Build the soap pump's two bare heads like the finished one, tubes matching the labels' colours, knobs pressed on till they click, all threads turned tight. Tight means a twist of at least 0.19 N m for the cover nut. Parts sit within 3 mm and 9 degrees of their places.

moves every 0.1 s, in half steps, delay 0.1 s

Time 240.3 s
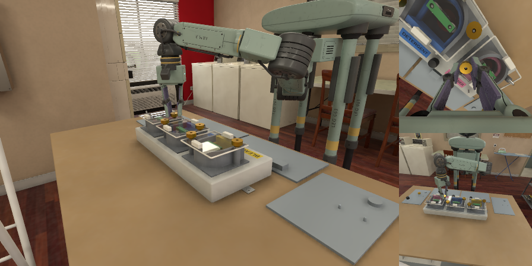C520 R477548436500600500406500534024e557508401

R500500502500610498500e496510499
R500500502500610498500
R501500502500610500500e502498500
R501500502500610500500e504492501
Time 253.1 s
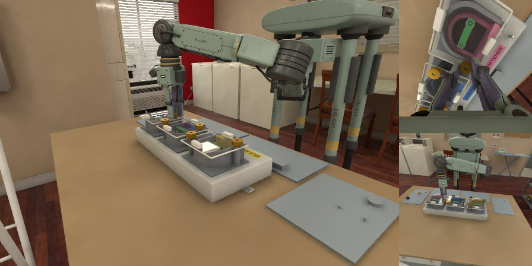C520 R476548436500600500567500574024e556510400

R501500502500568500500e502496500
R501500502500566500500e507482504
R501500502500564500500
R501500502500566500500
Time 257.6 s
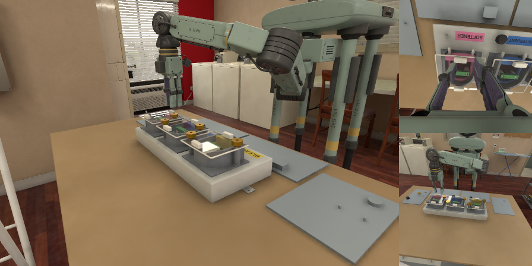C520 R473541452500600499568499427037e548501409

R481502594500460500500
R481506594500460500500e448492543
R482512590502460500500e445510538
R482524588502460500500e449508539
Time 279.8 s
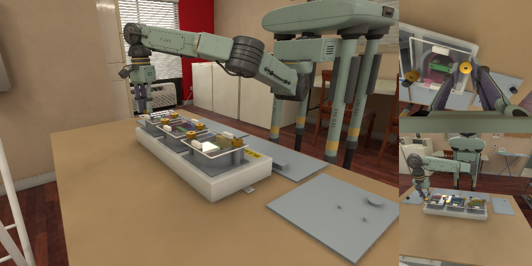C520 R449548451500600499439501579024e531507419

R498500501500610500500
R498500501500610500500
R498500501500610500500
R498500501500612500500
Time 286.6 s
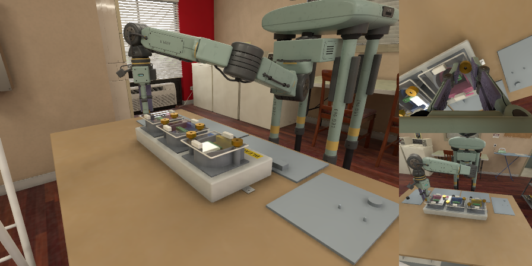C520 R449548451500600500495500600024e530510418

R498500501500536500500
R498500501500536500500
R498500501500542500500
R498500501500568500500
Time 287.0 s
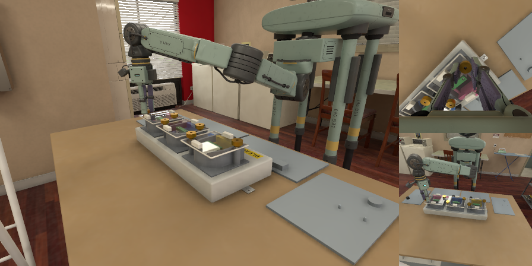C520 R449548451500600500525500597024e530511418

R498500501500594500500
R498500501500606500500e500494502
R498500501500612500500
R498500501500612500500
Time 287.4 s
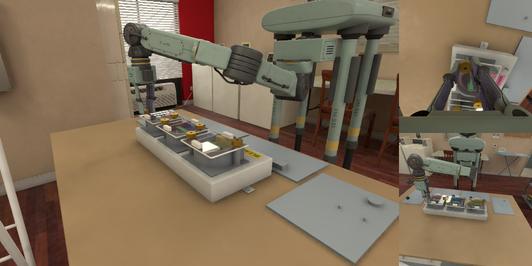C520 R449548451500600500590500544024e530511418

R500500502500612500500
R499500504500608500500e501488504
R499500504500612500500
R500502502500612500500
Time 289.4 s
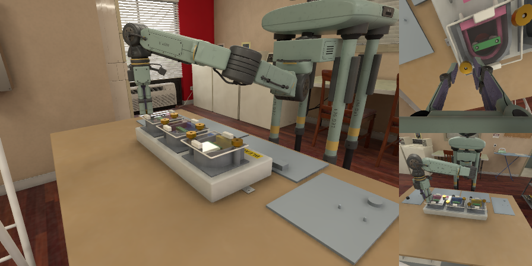C520 R449548451500600500554500416033e530511418

R500500500500396500500
R500500500500396500500
R500500500500394500500
R500500500500394500500
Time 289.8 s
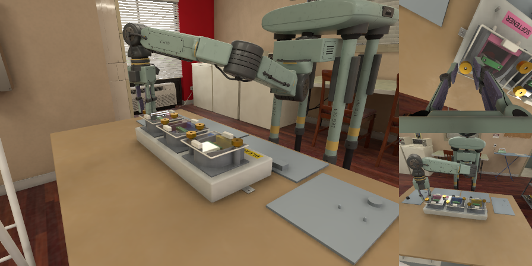C520 R449548451500600500596500470033e531508419

R500500500500396500500
R500500502500396500500e509476504
R500500500500396500500
R500498500500396502500
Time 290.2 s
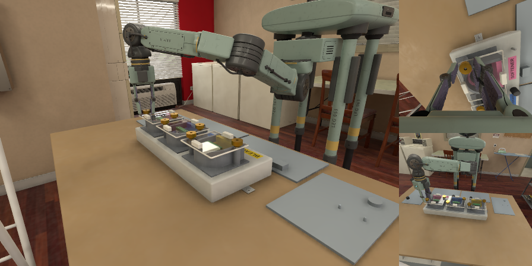C520 R449548451500600500583500555033e532503420

R500500500500396500500
R500500500500396500500
R500500500500396500500e500502500
R500500498500394500500
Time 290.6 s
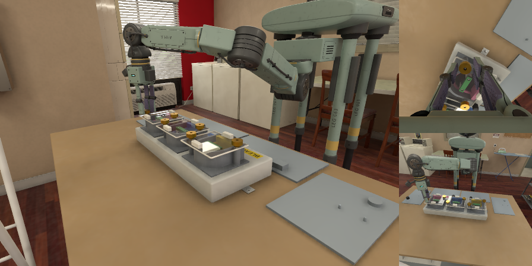C520 R449548451500600500519500598033e533501420

R500500500500396500500e502498500
R500498500500398500500e499506498
R500500500500394500500
R500502500500394500500e501494502
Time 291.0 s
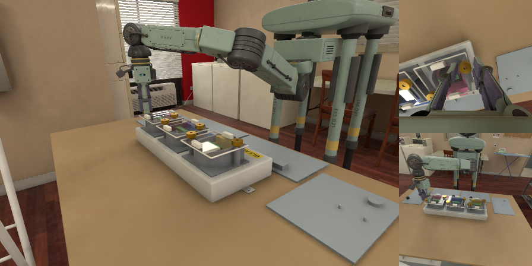C520 R449548451500600500444500583033e533501420

R500500500500396500500e498504500
R500500500500400500500
R500500500500418500500
R500498500500444500467
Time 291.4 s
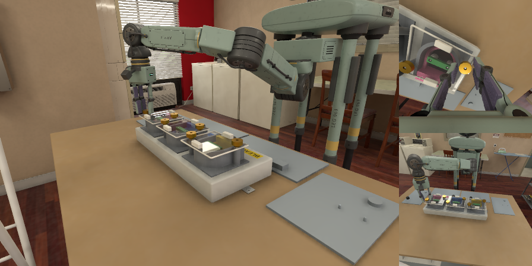C520 R449548451500600500405500531033e533500421

R500500500500490500500
R500502500500538500500
R500502500500576500500
R498502501500600500500
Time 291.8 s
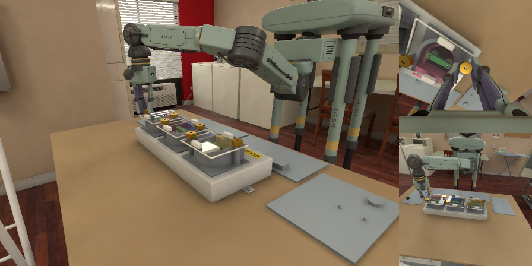C520 R449548451500600500421500561025e533501420

R498502501500608500500
R498502501500612500500
R500502502500614500500
R500502502500614500500
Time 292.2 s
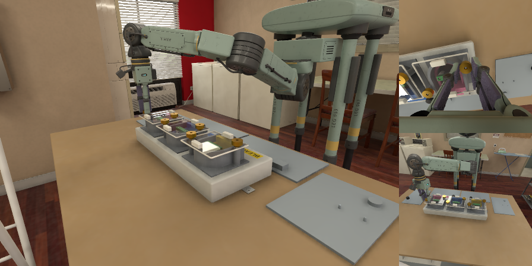C520 R449548451500600499482501598024e532505419

R500502502502612500500
R500502502502610500500
R500502502500594500500
R500502502500574500500
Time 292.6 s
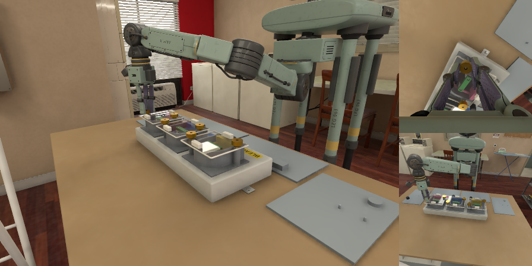C520 R449548451499600500556501583024e531508418

R500502502500568500500
R500502502500566500500
R500500502500564500500
R500500502500566500500
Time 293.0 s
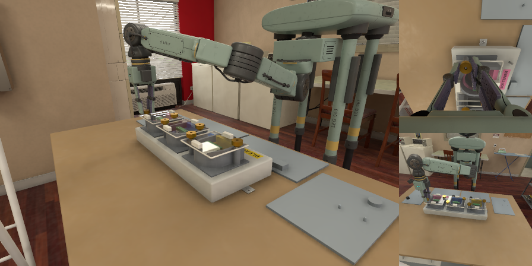C520 R449548451499600500589501545024e530510418

R500500502500564500500
R500500502500566500500
R500500502500566500500
R500500502500560500500e501490502
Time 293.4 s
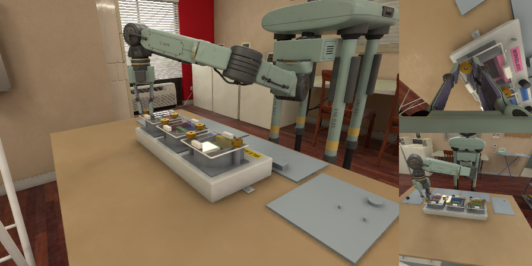C520 R449548451499600500600501499024e530512418

R500500502500548500500
R502500500500532500500
R500500500500486500500
hold
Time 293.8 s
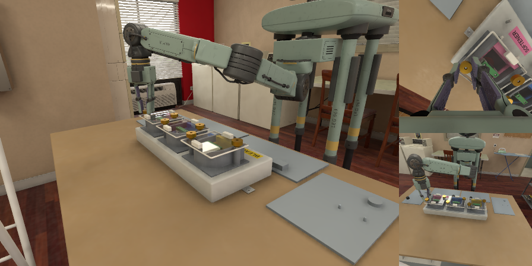C520 R449548451499600500599501486024e530510418

hold
hold
hold
R500500500500510500500
R500500500500524500500
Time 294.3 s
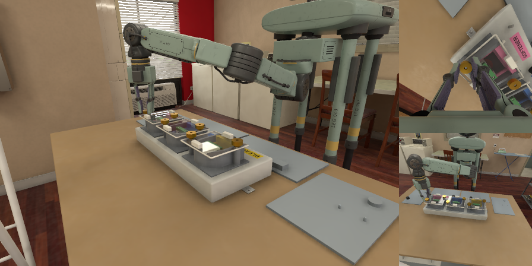C520 R449548451499600500599501484024e530510418

R500500500500534500500
R500500500500538500500
R500500500500534500500
R500500500500524500500
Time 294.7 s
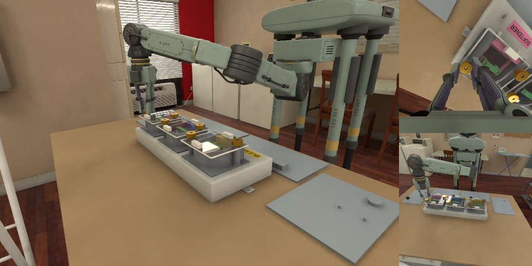C520 R449548451499600500592501461024e530511418

R500500500500514500500
hold
R500500500500504500500
hold
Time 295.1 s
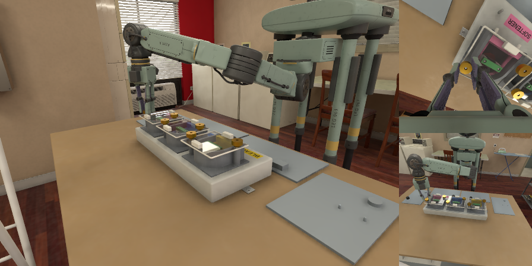C520 R449548451500600500590501456024e530511418

hold
R500500500500502500510
hold
hold
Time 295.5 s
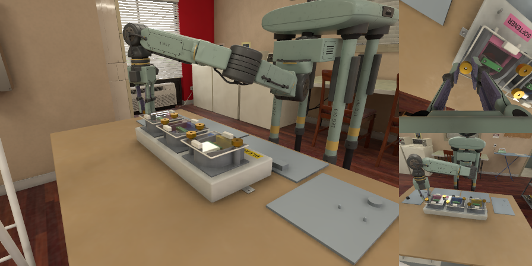C520 R449548451500600500589501455031e530511418

hold
hold
hold
R499476504500494500500
R496456516500488500500
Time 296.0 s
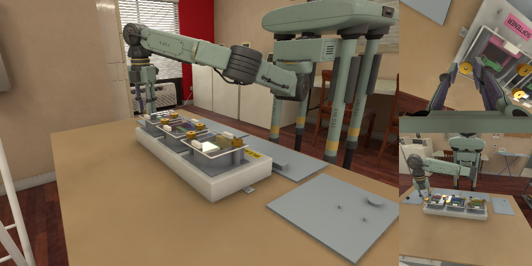C520 R449546451500600501590500456034e530510419

R490466549498474500500
R483492578498462500500
R479514592500458500500
R478524596500456500500
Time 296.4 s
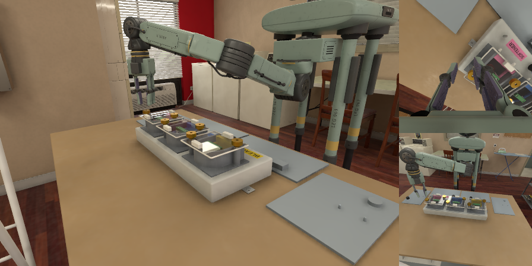C520 R445544468500600500599500484034e524507427

R479532594500456500500
R479534592500456500500
R480536590500456500500
R482536590500456502500
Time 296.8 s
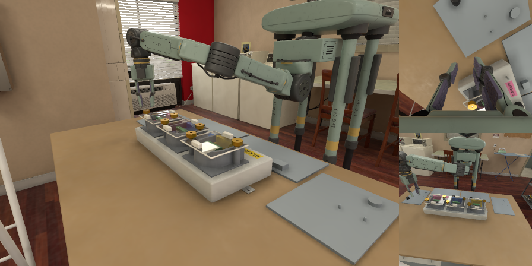C520 R441550486501600499599499513034e515509439

R481536592501456502500
R479536592502456500500
R479536592500456500500
R480534588500458502500
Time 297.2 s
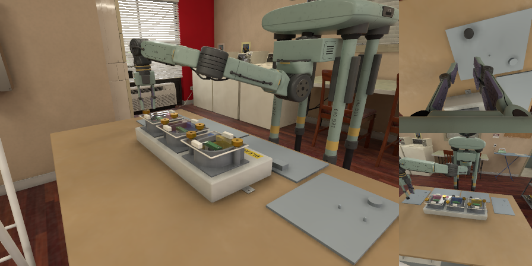C520 R437559507501600500589499546034e508512453

R485526568500466502500
R490518549501476502500
R494510525501488502500
R498504508
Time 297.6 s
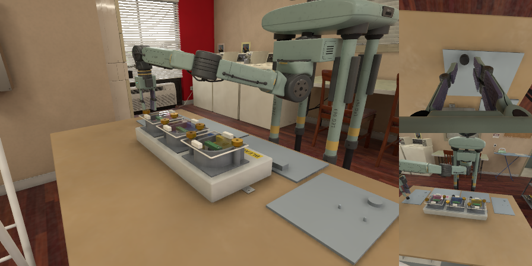C520 R435563518500600500579500562034e505514462

R500500500500500500500
hold
hold
R497520497
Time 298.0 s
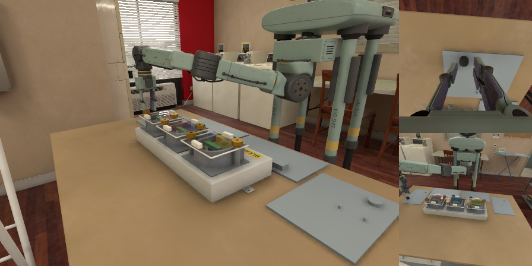C520 R435563518500600500579500562034e505514462

R495540495502500500500
R495544495
R499534498
R500518500
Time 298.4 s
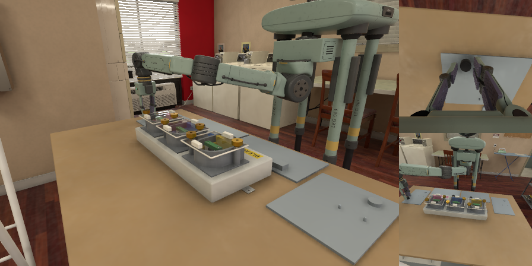C520 R434571517500600500579500562034e504518461

hold
hold
R500500498500500500482
hold
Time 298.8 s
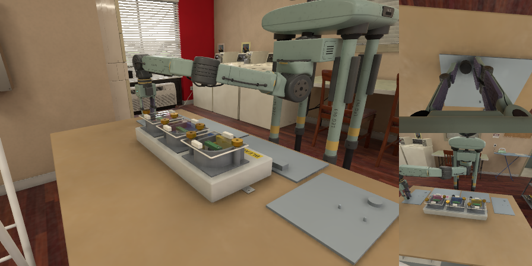C520 R434572517500600500579500562033e504518460

R500500500
hold
hold
hold
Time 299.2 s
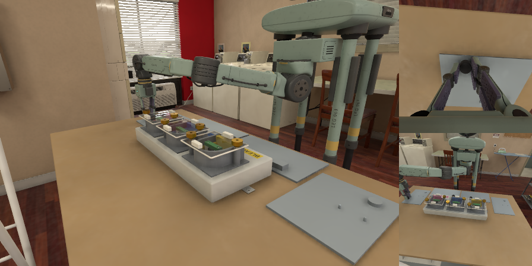C520 R434572517500600500579500562024e504518460

hold
R500500500500500500490
hold
hold
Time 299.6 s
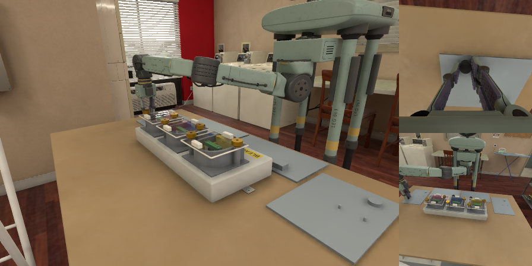C520 R434572517500600500579500562024e504518460

hold
hold
R500478498500494500500
R505454495500488500500
R522442477500474500500
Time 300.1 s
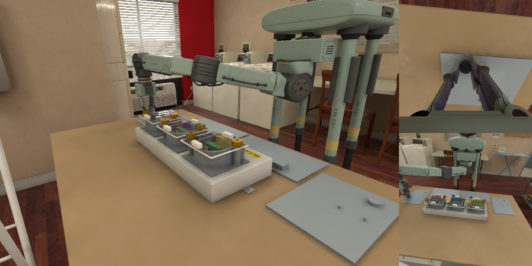C520 R434567516500600501576500565024e505516460

R540446456498460500500
R549454442500452500500
R555460437500450498500e537474425
R557462436500450498500
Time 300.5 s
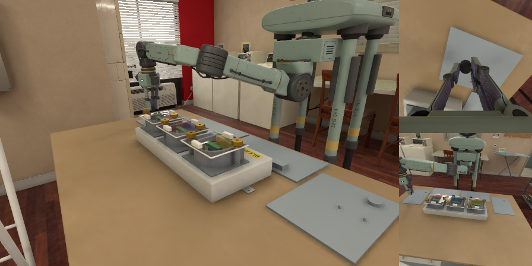C520 R446556503499600500546500589024e512508446

R557464438500450498500
R557464438499450498500
R559462434500450498500
R559462436500450498500
